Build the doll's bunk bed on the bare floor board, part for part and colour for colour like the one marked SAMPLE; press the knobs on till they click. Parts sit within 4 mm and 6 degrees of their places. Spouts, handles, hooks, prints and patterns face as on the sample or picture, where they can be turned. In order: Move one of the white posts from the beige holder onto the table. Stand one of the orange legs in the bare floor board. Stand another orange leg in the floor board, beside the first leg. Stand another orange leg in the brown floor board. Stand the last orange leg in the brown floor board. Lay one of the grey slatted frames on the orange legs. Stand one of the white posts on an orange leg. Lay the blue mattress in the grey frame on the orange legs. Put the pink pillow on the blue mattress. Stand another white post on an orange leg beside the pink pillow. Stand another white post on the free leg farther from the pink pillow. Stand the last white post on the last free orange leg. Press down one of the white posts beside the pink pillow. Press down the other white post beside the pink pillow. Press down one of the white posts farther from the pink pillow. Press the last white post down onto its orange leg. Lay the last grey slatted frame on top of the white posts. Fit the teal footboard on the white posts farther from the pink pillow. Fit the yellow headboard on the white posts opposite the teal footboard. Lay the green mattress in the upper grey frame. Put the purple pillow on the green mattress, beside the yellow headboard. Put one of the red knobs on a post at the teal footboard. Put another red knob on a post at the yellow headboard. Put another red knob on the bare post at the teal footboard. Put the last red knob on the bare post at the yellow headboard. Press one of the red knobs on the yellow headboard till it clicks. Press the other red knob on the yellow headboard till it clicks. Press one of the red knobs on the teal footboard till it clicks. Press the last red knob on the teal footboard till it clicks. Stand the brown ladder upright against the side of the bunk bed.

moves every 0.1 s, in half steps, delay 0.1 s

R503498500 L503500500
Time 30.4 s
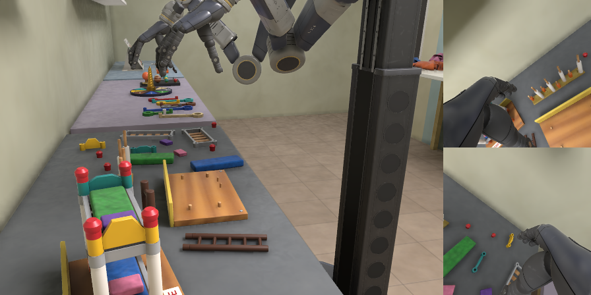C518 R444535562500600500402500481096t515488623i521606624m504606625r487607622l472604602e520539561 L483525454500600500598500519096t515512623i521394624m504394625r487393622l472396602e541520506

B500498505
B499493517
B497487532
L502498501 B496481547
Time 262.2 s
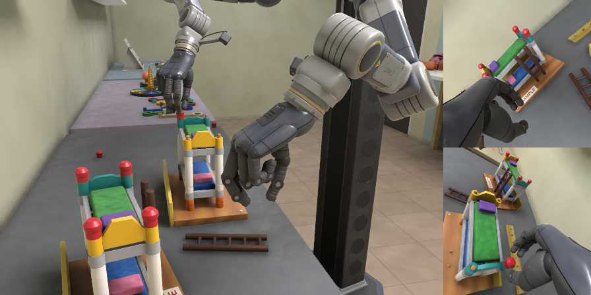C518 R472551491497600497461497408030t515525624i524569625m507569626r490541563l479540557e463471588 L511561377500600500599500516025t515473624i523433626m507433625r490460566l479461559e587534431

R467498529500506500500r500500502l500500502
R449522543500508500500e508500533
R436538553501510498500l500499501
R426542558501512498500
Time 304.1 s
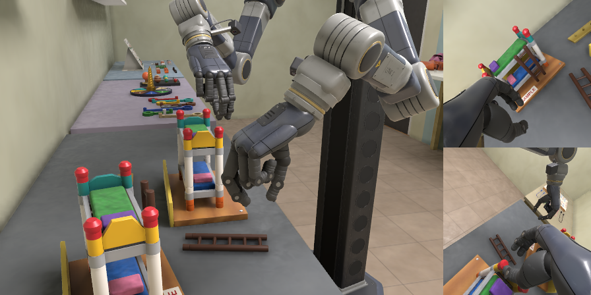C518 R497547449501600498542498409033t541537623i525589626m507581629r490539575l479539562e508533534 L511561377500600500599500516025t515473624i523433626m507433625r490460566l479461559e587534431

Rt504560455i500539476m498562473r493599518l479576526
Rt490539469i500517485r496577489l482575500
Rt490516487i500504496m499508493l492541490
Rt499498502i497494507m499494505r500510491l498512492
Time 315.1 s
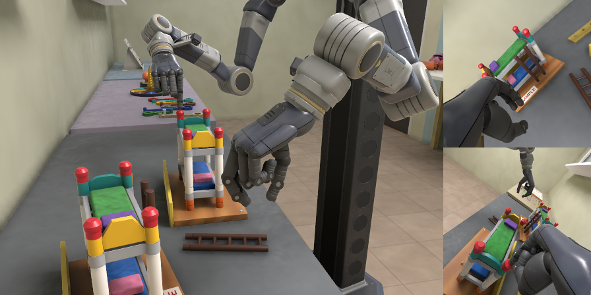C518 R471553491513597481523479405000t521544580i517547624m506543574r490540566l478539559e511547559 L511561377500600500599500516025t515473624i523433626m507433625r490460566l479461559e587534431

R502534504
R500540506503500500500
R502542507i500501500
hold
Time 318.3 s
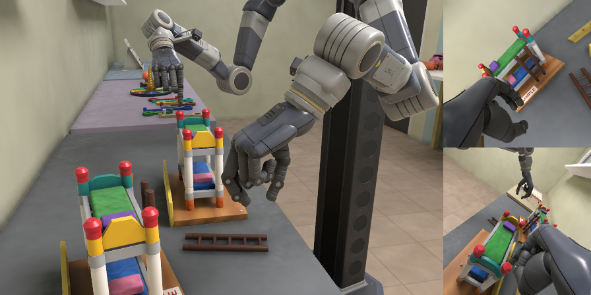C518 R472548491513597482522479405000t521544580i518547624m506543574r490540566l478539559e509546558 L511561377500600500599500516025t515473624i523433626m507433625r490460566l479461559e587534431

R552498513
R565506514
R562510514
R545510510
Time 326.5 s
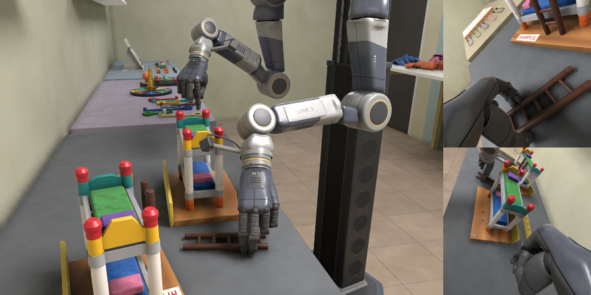C518 R481561529500600499469500405000t521544580i517548625m506543574r490540566l478539559e544554579 L511603415500600498505502600052t514493624i523426625m507427625r490460566l479461559e585554475

Li500504500m500505500
Li500504500m500499500
Lt501490500i500501500m499502499
Lt501482499i500504499m499505498r500500497l500500498
Lt502476498i499507498m499509497
Li499508498r500500497l501500497
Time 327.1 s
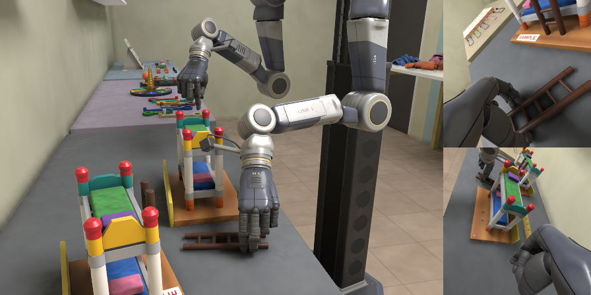C518 R481561530500600499469500405000t521544580i517548625m506543574r490540566l478539559e544554579 L511603415500600498505502600048t514492624i524428625m506429625r490460564l479460558e585554475

Lt502477498i499510498m500510497r500500497
Lt502478498r500500497l501499498
Lm500510497l500500498
Lr500500497l500500498
hold
Lr500499497l500499498
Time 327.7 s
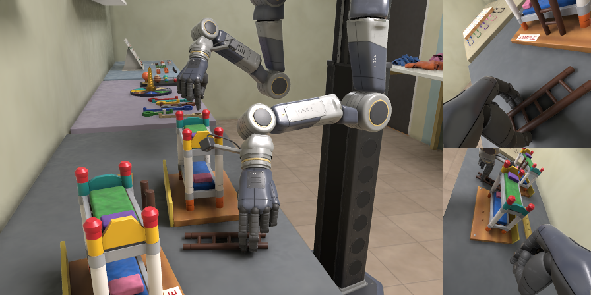C518 R481561530500600499469500405000t521544580i517548625m506543574r490540566l478539559e544554579 L511603415500600498505502600048t514492624i524429625m506430625r490460559l479460554e585554475

hold
hold
L503488500r500499498l500499498
L504466501
L507438504498506496500
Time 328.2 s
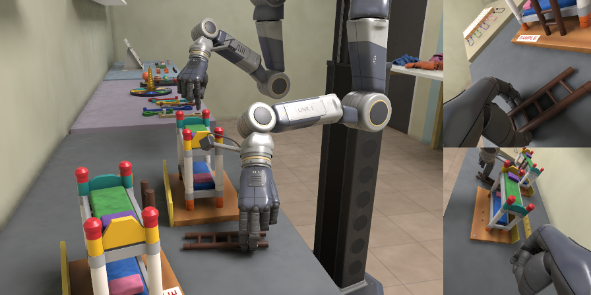C518 R481561529500600500469500405000t521544580i517548625m506543574r490540566l478539559e544554579 L511600415500600498505502600048t514491624i524429625m506430625r490458557l478459551e585554476

L513418509498512493500t501478498r499498499
L524416515498518487500
L531428519497524482500
L535446520496528480500
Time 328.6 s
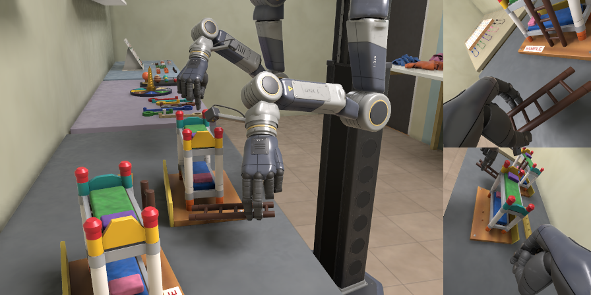C518 R481561529500600499469500405000t521544580i517548625m506543574r490540566l478539559e544554579 L516584417509600495519503598047t514491624i524429625m506430625r490457556l478458551e586554478

L537460521496530480500
L536470523494530482500
L536476523493530481500
L536482523493530481500
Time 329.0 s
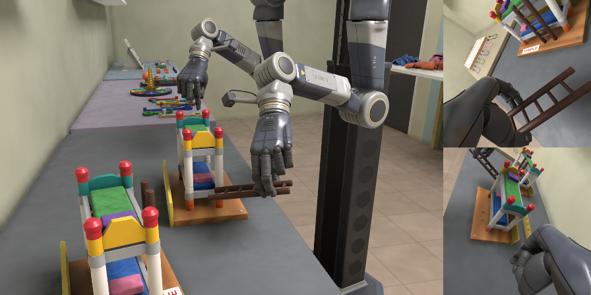C518 R481561529500600500469500405000t521544580i517548625m506543574r490540566l478539559e544554579 L523577421519598489538503593047t514491624i524429625m506430625r490457556l478458551e588554485

L533486523492530482500
L530486523489530482500
L524486524489530482500
L519486524488530484500
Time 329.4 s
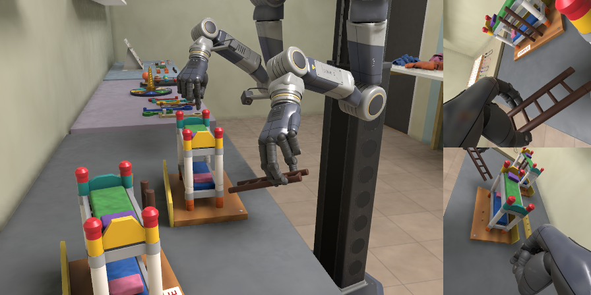C518 R481561530500600500469500405000t521544580i517548625m506543574r490540566l478539559e544554579 L530573426529592475560502580047t514491624i524429625m506430625r490457556l478458551e592551501

L516486524486530485500
L512486523486530485500
L509486523488530487500
L506488524486528488500e541482520
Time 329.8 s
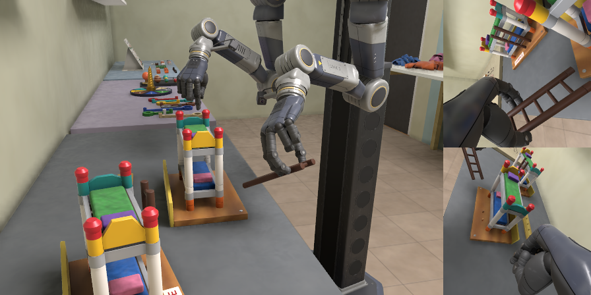C518 R481561530500600499469500405000t521544580i517548625m506543574r490540566l478539559e544554579 L533570431532586459577502563047t514491624i524429625m506430625r490457556l478458551e598547510

L503488524484528488500e547482509
L502486523482530490500e546482511
L500486524482530490500e542478515
L497486524484530491500
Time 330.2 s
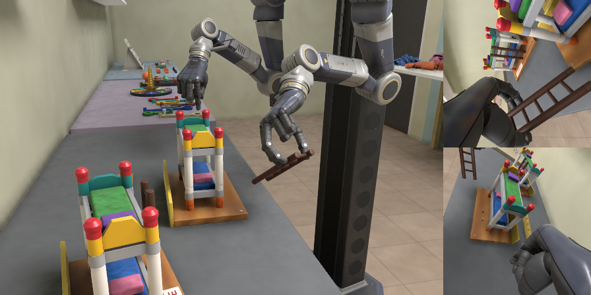C518 R481561529500600500469500405000t521544580i517548625m506543574r490540566l478539559e544554579 L533567435527577442590502544047t514491624i524429625m506430625r490457556l478458551e608542513

L496488523482530493500
L493488523481530494500
L493488523481530494500
L492488522480530496500
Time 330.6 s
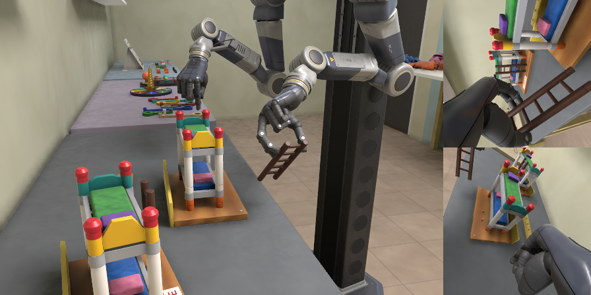C518 R481561530500600499469500405000t521544580i517548625m506543574r490540566l478539559e544553579 L531564439516566427597501523047t514491624i524429625m506430625r490457556l478458551e617537515

L489488522480530496500
L488488524481530497500
L487486521482530500500
L486488519480530501500
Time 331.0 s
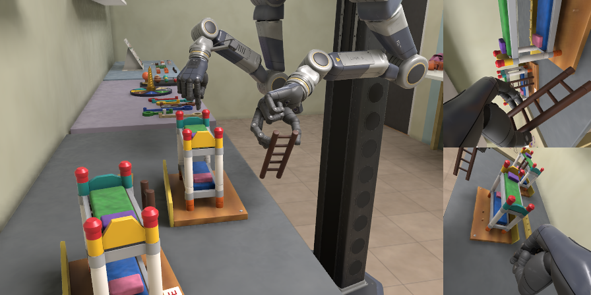C518 R481561530500600499469500405000t521544580i517548625m506543574r490540566l478539559e544553579 L527560444499555416600501500047t514491624i524429625m506430625r490457556l478458551e625532514

L486488519480530501500
L484488521479530503500
L484488521479530503500
L486488519480530504500e511480515
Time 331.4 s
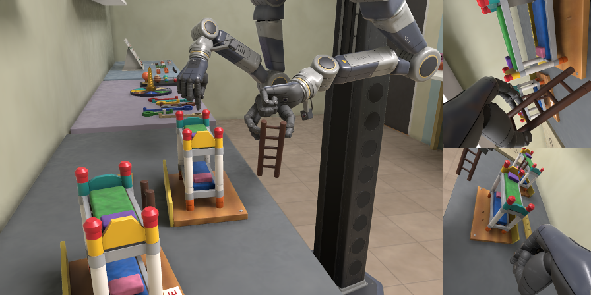C518 R481561530500600499469500405000t521544580i517548625m506543574r490540566l478539559e544553579 L523558447481542411598501480047t514491624i524429625m506430625r490457556l478458551e630529513

L486486519481530507500e502480528
L486488519481530507500e489480541
L484490518482530508500e478484547
L484490518484530510500e474492539
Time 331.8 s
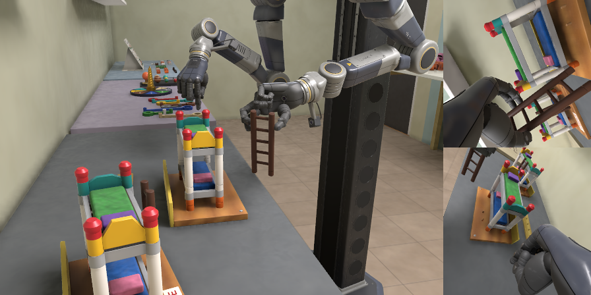C518 R481561530500600499469500405000t521544580i517548625m506543574r490540566l478539559e544553579 L518554452457526414590501456047t514491624i524429625m506430625r490457556l478458551e629523521

L484488518482530511500e483504517
L484488518482532511500e493512496
L486486517484532512500e496516483
L486486517487530512500
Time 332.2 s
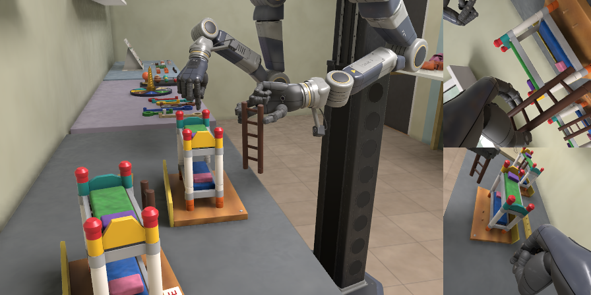C518 R481561530500600499469500405000t521544580i517548625m506543574r490540566l478539559e544554579 L514552456439513422579500438047t514491624i524429625m506430625r490457556l478458551e627524523

L485488514487526512500
L488492511489520509500m500509498
L493494508493514508500
hold
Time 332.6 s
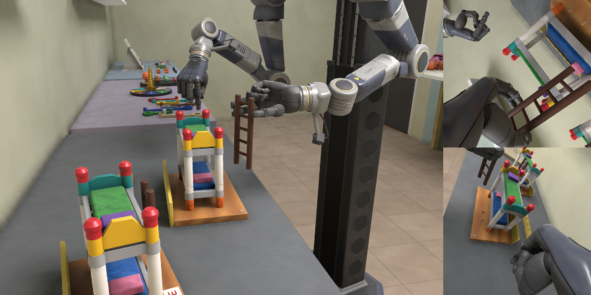C518 R481561530500600499469500405000t521544580i517548625m506543574r490540566l478539559e544553579 L511549459425501434566500425048t514491624i524429625m507429626r490457556l478458551e626529518

hold
L500500500
hold
L502500501
L500502506498506499500
L501508511498512499500
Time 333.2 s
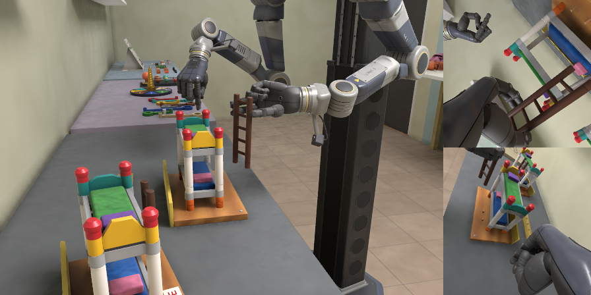C518 R481561530500600499469500405000t521544580i517548625m506543574r490540566l478539559e544553579 L511549459424500435565500424047t514491624i524428625m507429626r490457556l478458551e626530517

L500514521498518499500
L499520528498524499500
L498526536498530499500
L498528538497534497500
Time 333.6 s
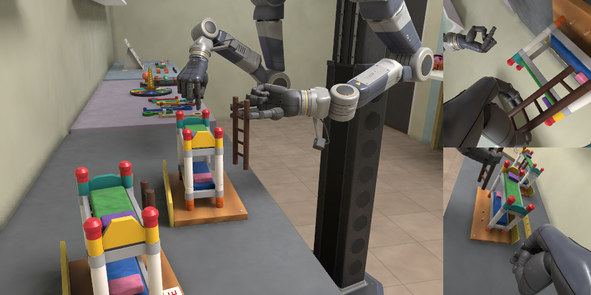C518 R481561530500600499469500405000t521544580i517548625m506543574r490540566l478539559e544553579 L510553465415500448552499415047t514491624i524428625m507429626r490457556l478458551e627532511

L496528539497534497500
L493528539497534497500e488526465
L486528538498530499500
L480526535498524499500
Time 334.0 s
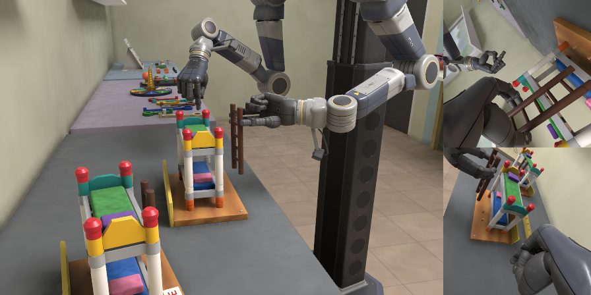C518 R481561529500600499469500405000t521544580i517548625m506543574r490540566l478539559e544553579 L508558473405501468532496405047t514491624i524428625m507429626r490457556l478458551e626536505

L472522532498516499500
L466520526498510499500
L467516519
L474512515
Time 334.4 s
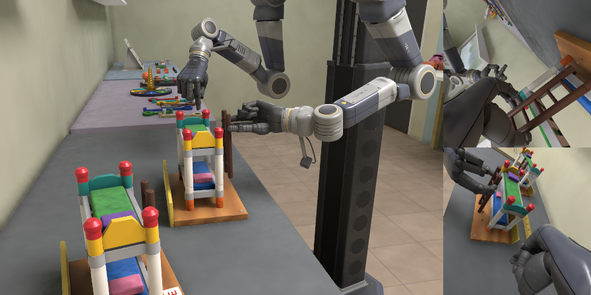C518 R481561529500600499469500405000t521544580i517548625m506543574r490540566l478539559e544554579 L502564480402501481519495402047t514491624i524428625m507429626r490457556l478458551e622541499

L485508508
L496506505
hold
hold
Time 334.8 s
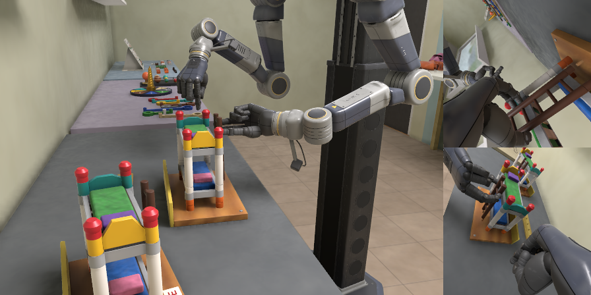C518 R481561529500600499469500405000t521544580i517548625m506543574r490540566l478539559e544554579 L498566482402502481519495402047t514491624i524428625m507429626r490457556l478458551e620543497

hold
L498500499500502503500
L498502499500504503500
L498506499
L502506501
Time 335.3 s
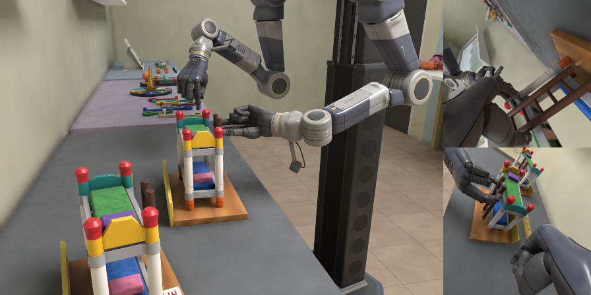C518 R481561530500600499469500405000t521544580i517548625m506543574r490540566l478539559e544554579 L498566482401500483517495402047t514491624i524428625m507429626r490457556l478458551e618543497

L502508501
L502508501
L502504501
L502502501499500502500
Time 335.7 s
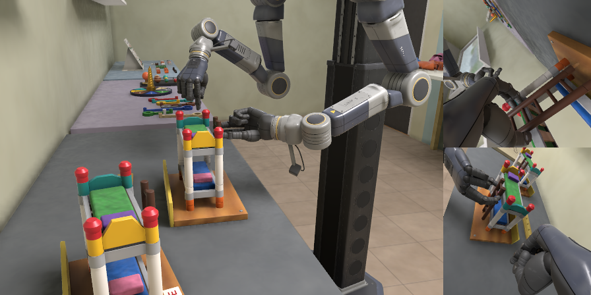C518 R481561530500600499469500405000t521544580i517548625m506543574r490540566l478539559e544554579 L498568482401501483517495402047t514491624i524428625m507429626r490457556l478458551e618544497

hold
hold
L501502498
L501508498
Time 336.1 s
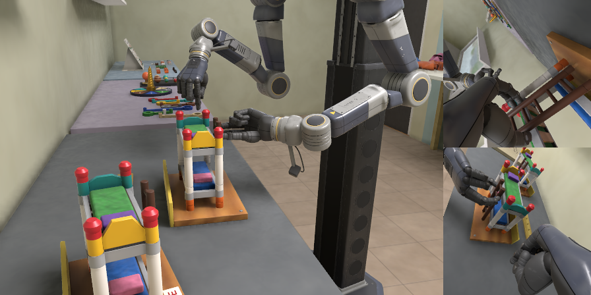C518 R481561529500600499469500405000t521544580i517548625m506543574r490540566l478539559e544554579 L498568482401500483517495402047t514491624i524428625m507429626r490457556l478458551e618544497

L502510501
L502510501
hold
Lt501484499i499508499m500508498
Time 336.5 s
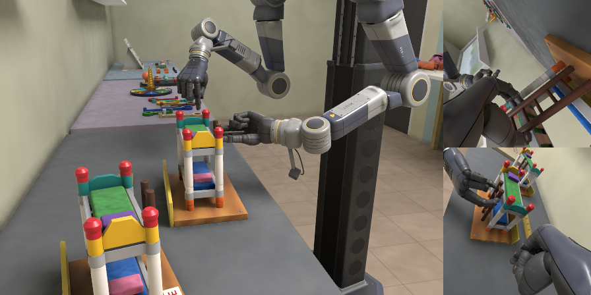C518 R481561529500600499469500405000t521544580i517548625m506543574r490540566l478539559e544554579 L498571482401500483517495402047t514491624i524428625m507429626r490457556l478458551e617544497

Lt500495500i500503500m500503500
Lt500501500i500499500m500499500
Lt500502500i500498500m500498500
Lt500503500i500497500m500496500
Lt500504500i500496500m500496500
Lt500506500i500488500m500486499r500502504l501502504
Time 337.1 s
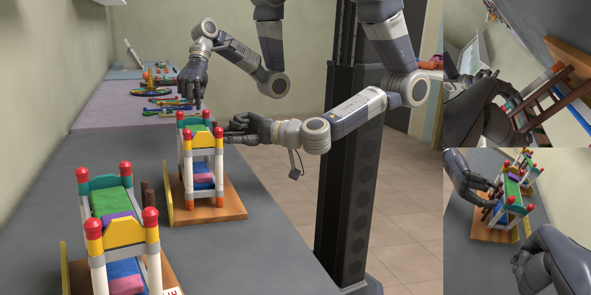C518 R481561529500600499469500405000t521544580i517548625m506543574r490540566l478539559e544554579 L498571482401500483517495402052t514493624i524426626m507427626r490457556l478458551e617544497

Lt500501500m500488499r500501503l500501503
Lt500497500r500502507l501502506
Lt501495500m499498500r500500504
Lr500500504l500500503
